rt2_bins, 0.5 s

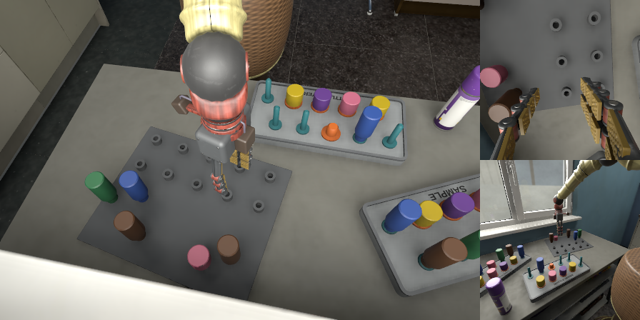R 675 261 164, 0 0 -100, -99 12 0, 61. Base. Camera 932 406 711, -46 -22 -86, -37 93 -4

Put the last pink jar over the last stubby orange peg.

0 218 116 127 128 128 128 138 128 128 128
